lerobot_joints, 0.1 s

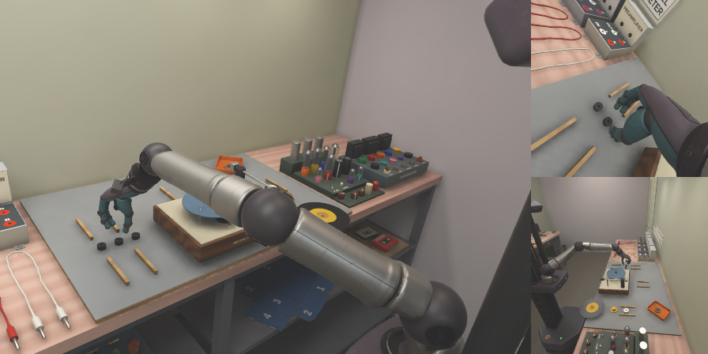R joints -41 65 -58 45 65 53 -26, 745 300 70, 0 0 -100, 91 42 0, 34, tips 15 22 124, 24 71 125, 6 71 125, -10 40 66, -22 39 60. Torso joints 592. Base. Camera -115 644 637, 65 -64 -41, -66 -74 11
{"j1.pos": -41.3, "j2.pos": 65.1, "j3.pos": -57.7, "j4.pos": 45.1, "j5.pos": 65.3, "j6.pos": 53.2, "j7.pos": -26.0, "grip.pos": 35, "thumb_x.pos": 14.8, "thumb_y.pos": 22.2, "thumb_z.pos": 124.4, "index_x.pos": 23.8, "index_y.pos": 70.7, "index_z.pos": 125.4, "middle_x.pos": 6.4, "middle_y.pos": 70.8, "middle_z.pos": 125.0, "ring_x.pos": -9.7, "ring_y.pos": 40.3, "ring_z.pos": 65.8, "little_x.pos": -21.6, "little_y.pos": 38.7, "little_z.pos": 59.6, "t1.pos": 592.0, "forward.pos": 0.0, "left.pos": 0.0, "turn_left.pos": 0.0}

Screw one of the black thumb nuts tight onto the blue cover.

{"j1.pos": -41.2, "j2.pos": 66.0, "j3.pos": -56.7, "j4.pos": 46.2, "j5.pos": 65.9, "j6.pos": 51.3, "j7.pos": -27.2, "grip.pos": 36, "thumb_x.pos": 14.8, "thumb_y.pos": 21.3, "thumb_z.pos": 124.4, "index_x.pos": 23.8, "index_y.pos": 71.7, "index_z.pos": 125.4, "middle_x.pos": 6.4, "middle_y.pos": 71.8, "middle_z.pos": 125.0, "ring_x.pos": -9.8, "ring_y.pos": 40.0, "ring_z.pos": 66.1, "little_x.pos": -21.4, "little_y.pos": 38.7, "little_z.pos": 59.7, "t1.pos": 591.9, "forward.pos": 0.0, "left.pos": 0.0, "turn_left.pos": 0.0}
